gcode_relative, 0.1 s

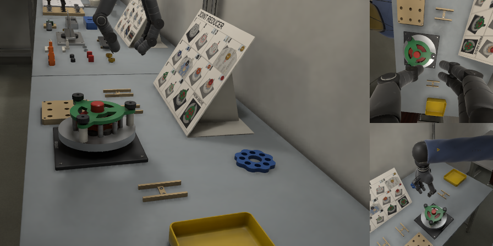R 550 -505 249, -1 0 -100, 97 -25 -1, 35, tips 0 -30 177, 15 28 178, -15 28 178. Base. Camera 140 -1260 450, 56 72 -41, 81 -58 8

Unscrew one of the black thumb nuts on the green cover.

G91 G1 X-0.2 Y0.8 Z0.5 A0.0 B0.0 C0.0 S35.4
